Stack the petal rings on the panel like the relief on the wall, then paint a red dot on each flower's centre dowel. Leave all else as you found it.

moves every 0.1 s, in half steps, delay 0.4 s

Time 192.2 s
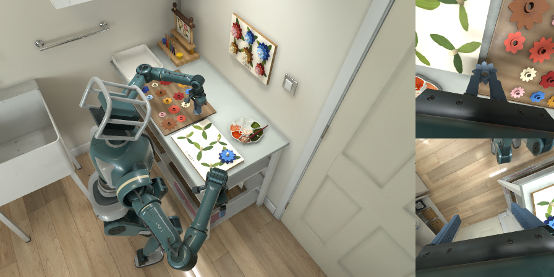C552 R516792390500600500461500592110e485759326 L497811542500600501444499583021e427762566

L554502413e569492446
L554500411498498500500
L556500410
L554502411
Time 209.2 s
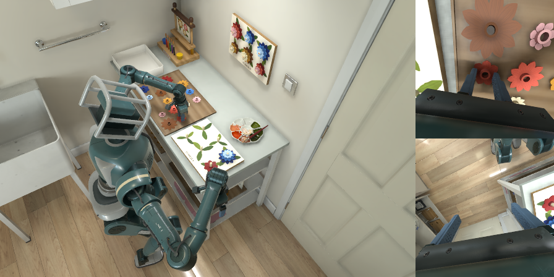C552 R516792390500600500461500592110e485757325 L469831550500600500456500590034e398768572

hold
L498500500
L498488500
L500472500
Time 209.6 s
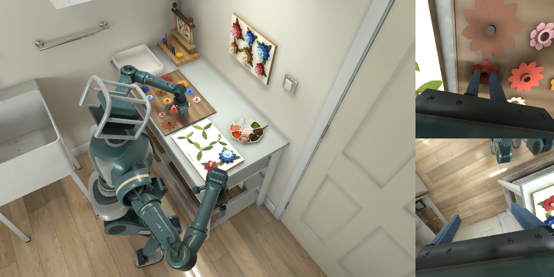C552 R516792390500600500461500592110e485757325 L470831550500600500456500590020e399768572

L502444498
L505424493500498500500
L514426474500496500500
L523440453500496500500
L535464432500494500500e560484493
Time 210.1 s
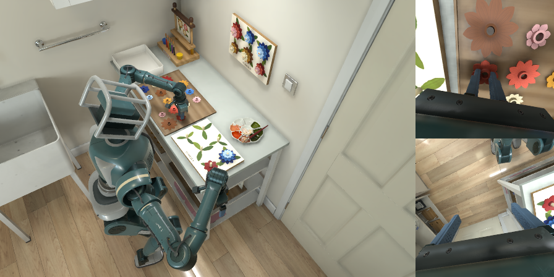C552 R516792390500600500461500592110e485757325 L470824550500600500456500590020e399766572

L541484417500492500500e577484488
L544496410500490500500
L546500410500490500500
L546502410500492500500
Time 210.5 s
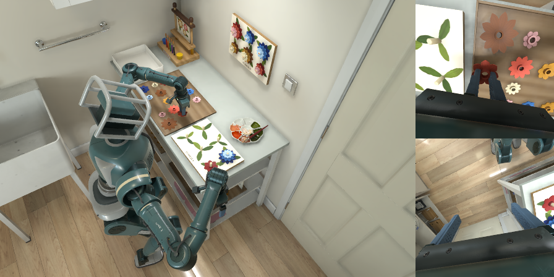C552 R516792390500600500461500592110e485757325 L475811540500600500453500588020e407763572

L544502410498492500500
L544502410498490500500
L544502410500490500500e583494450
L546502412500492498500e577490445
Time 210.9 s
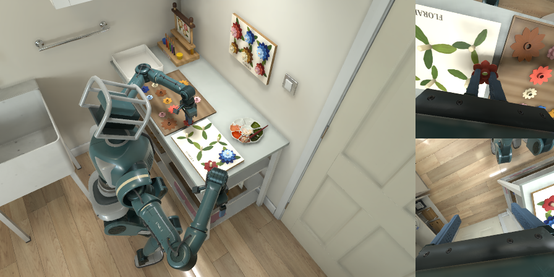C552 R516792390500600500461500592110e485758326 L485811521499600500447499585020e427762566

L546502410500492498500
L544502412498490500500
L544500412498490500500
L543500416500492498500
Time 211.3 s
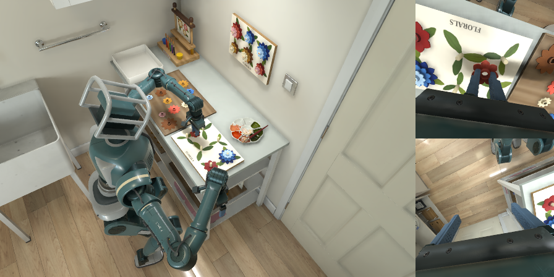C552 R516792390500600500461500592110e485758326 L495811500500600500441500581020e445761555

L538502423500494498500
L527502445500494500500
L517500466
L508500485
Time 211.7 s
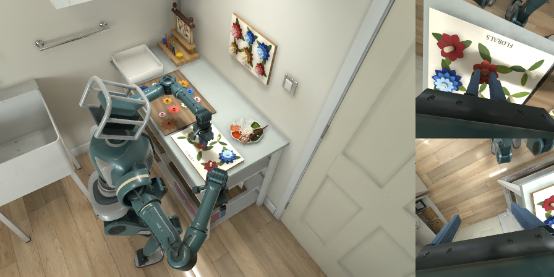C552 R516792390500600500461500592110e485758326 L505811481500600500435500576020e460761540

hold
hold
L505502491498502498500
L511504479498506498500
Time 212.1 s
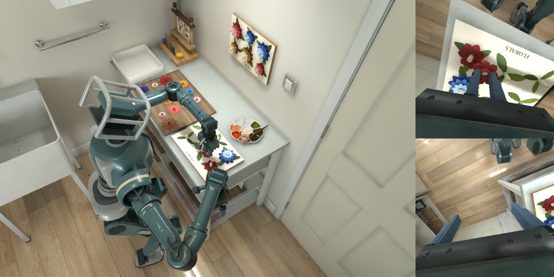C552 R516792390500600500461500592110e485758326 L509811472499600500433499574020e465761532

L517508466500512500500e518494464
L521516459500514500500e518498460
L517524468500510498500e515512468
L508528485e506518487
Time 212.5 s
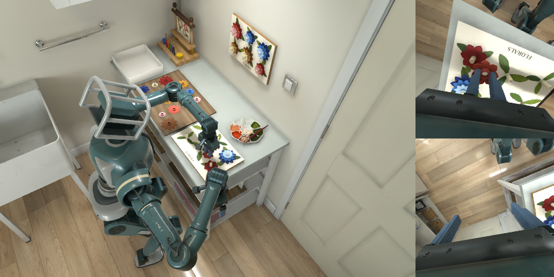C552 R516792390500600500461500592110e485758326 L511812470500600499435501576020e466761530

L503526496e503516496
L500522498e500510500
L498524500
L500526500
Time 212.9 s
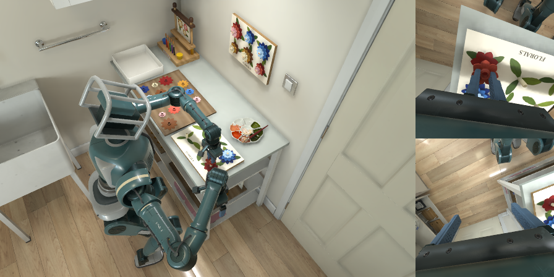C552 R516792390500600500461500592110e485757325 L514816464500600500440500580020e469762524

L500526500
L500520500
L500510500
hold
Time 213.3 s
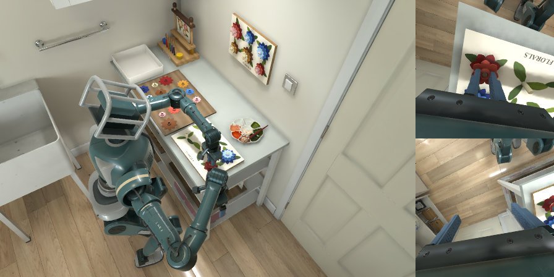C552 R516792390500600500461500592110e485757325 L514822464501600500440501580020e469766523

L500500500
hold
L500500500500500500514
hold
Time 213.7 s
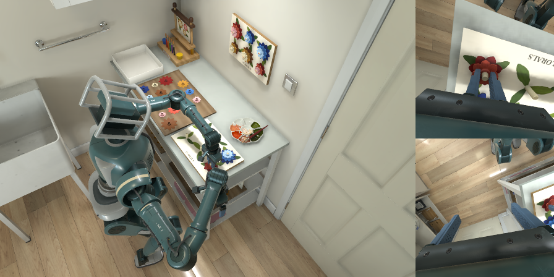C552 R516792390500600500461500592110e485757325 L514825463501600500440501580020e469767523

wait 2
L498500500
L498488500
L500470502
L497448508
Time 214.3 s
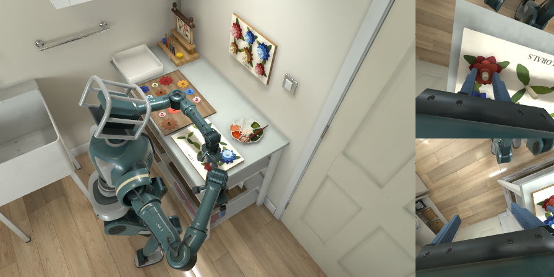C552 R516792390500600500461500592110e485757325 L514825463501600500440501580034e469767523

L490436515500502500500
L474450535
L457474554500502502500e471482558
L444494572500502502500
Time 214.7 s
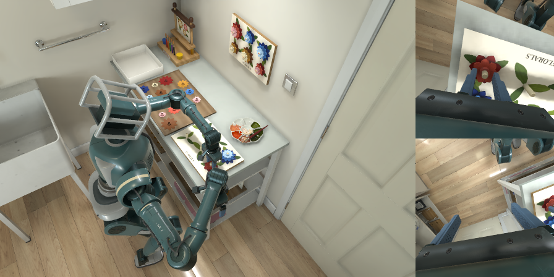C552 R516792390500600500461500592110e485757325 L514820464501600500440501580034e468764524

L437504581500502500500
L435506583500504500500
L435506583
L434508585500502502500
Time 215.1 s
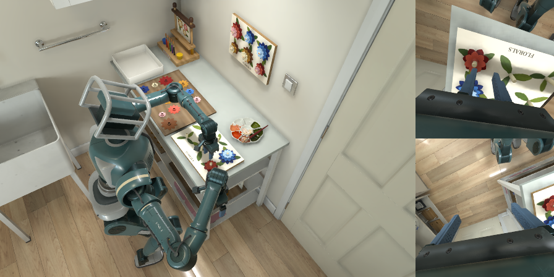C552 R516792390500600500461500592110e485757325 L507811473501600500442501581034e462760536

L435508583500504502500e417502568
L434506585e407498565
L437506583502502502500
L434506585502502502500
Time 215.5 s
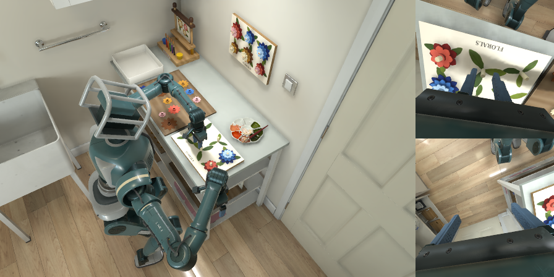C552 R516792390500600500461500592110e485757325 L492812491501600499443501582034e446762554

L434506585500504502500
L435506583
L437506583502502500500
L436506585502504500500
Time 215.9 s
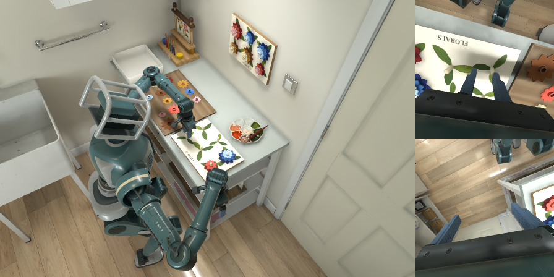C552 R516792390500600500461500592110e485758325 L478814510500600500445500584034e425763567

L435506583
L435506583500502502500
L437506581
L439506580502502500500
